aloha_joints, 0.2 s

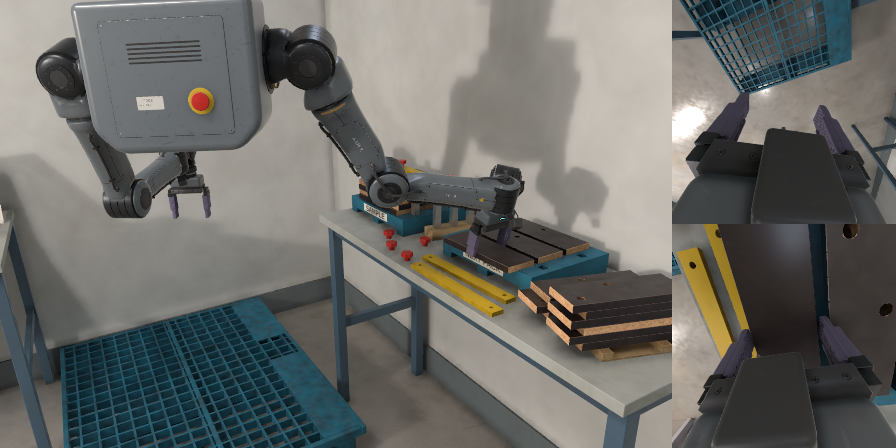R joints 18 21 84 62 -66 -93 -47, 305 -669 929, 22 13 -97, 50 -86 0, 94. L joints 17 -1 -5 86 3 -102 2, 525 213 977, 0 0 -100, 0 -100 0, 94. Torso joints 613. Base. Camera -1071 -361 1501, 94 7 -34, 6 -100 -5
[0.288, -0.012, -0.082, 1.497, 0.055, -1.785, 0.028, 1.00, 0.322, 0.364, 1.459, 1.088, -1.152, -1.615, -0.821, 1.00, 0.613, 0.000, 0.000, 0.000]

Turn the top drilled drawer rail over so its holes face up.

[0.288, -0.012, -0.083, 1.496, 0.055, -1.785, 0.028, 1.00, 0.328, 0.364, 1.464, 1.090, -1.156, -1.624, -0.821, 1.00, 0.613, 0.000, 0.000, 0.000]
